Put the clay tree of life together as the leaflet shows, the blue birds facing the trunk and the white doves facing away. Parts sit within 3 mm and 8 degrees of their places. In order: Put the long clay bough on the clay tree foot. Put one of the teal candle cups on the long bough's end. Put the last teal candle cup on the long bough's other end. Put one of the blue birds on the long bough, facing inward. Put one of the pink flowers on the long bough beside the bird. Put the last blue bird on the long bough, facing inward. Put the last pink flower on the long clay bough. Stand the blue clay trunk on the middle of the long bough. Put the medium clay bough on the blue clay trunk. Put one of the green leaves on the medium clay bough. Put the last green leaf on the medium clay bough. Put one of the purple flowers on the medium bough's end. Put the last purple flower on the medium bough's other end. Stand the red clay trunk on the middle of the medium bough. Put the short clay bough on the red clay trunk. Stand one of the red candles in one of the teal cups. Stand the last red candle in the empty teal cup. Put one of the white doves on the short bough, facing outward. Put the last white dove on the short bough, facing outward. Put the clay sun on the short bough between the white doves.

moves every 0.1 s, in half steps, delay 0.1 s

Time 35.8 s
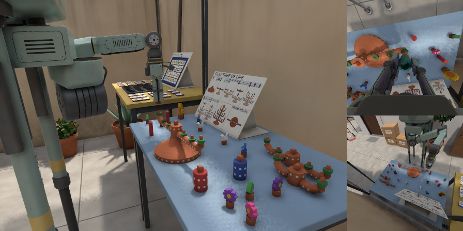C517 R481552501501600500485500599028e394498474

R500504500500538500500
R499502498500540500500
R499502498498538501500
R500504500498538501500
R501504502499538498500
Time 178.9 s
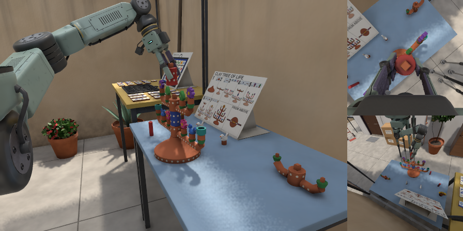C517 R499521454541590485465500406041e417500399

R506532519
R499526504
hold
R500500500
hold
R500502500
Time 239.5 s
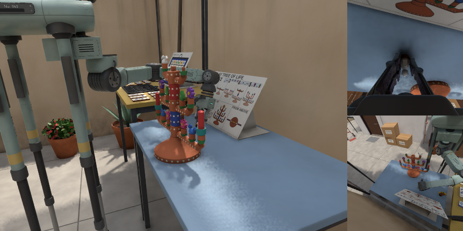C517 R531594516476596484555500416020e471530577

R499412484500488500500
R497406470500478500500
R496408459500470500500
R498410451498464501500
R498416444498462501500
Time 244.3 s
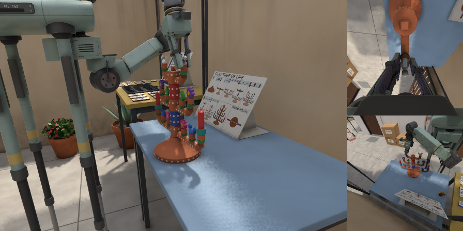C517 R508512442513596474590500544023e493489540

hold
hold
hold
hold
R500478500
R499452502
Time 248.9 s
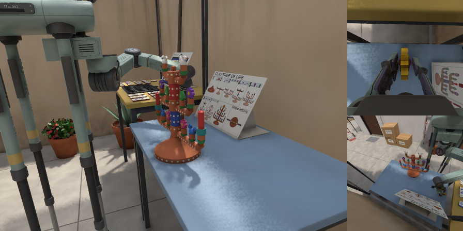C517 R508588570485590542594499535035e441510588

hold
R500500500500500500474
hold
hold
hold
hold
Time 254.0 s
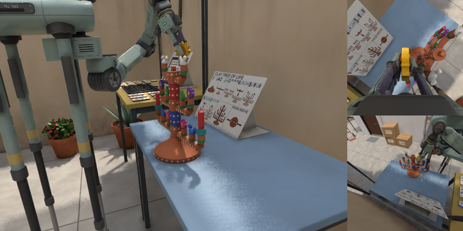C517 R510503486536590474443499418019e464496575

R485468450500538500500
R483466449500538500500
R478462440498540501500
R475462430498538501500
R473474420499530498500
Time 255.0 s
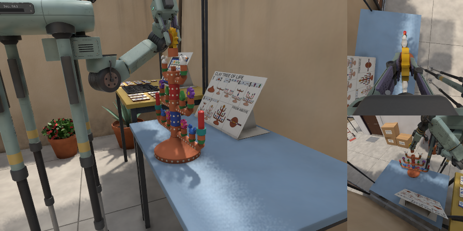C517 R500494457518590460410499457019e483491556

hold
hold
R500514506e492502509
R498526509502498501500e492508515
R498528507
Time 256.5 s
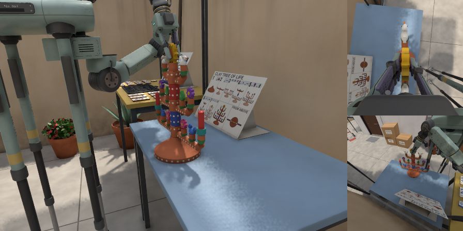C517 R500505459518590460410499457019e483497561

R500502500500500500516
hold
hold
hold
hold
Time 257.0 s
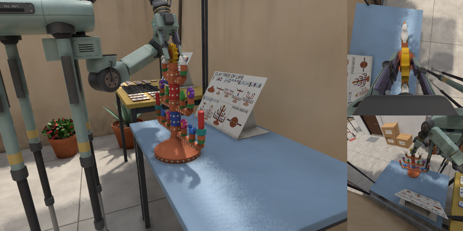C517 R500506459518590460410499457036e483497561

hold
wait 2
R500480500
R500458500
R500432500
R496416499
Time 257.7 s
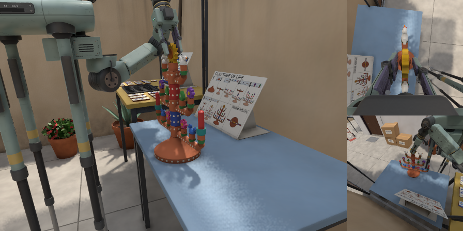C517 R500500459518590460410499457036e483495559

R476420488
R453436476e511462457
R432472468e514476463
R422500462
R430516466
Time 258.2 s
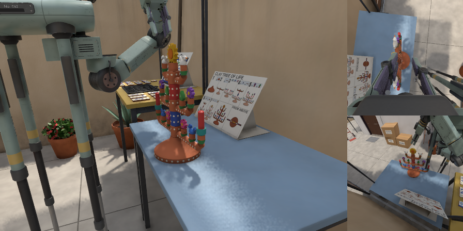C517 R489485454518590460410499457036e484485551

R447516474
R471512488
hold
hold
R500500500
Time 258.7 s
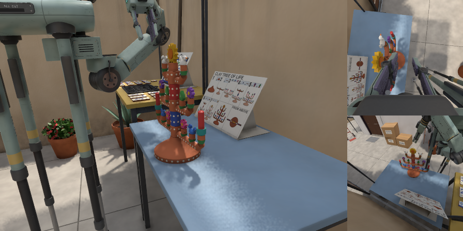C517 R479488449518590460410499457036e483481548

hold
hold
hold
hold
hold
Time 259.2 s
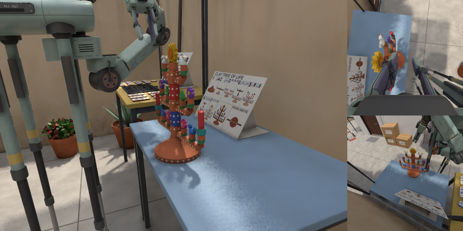C517 R479488449518590460410499457036e483481548

hold
hold
hold
hold
hold
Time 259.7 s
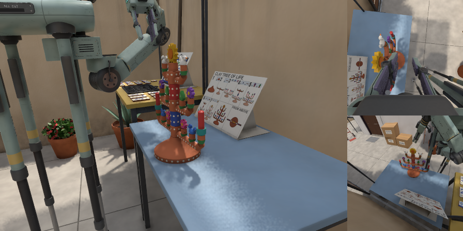C517 R479488449518590460410499457036e483481548

done
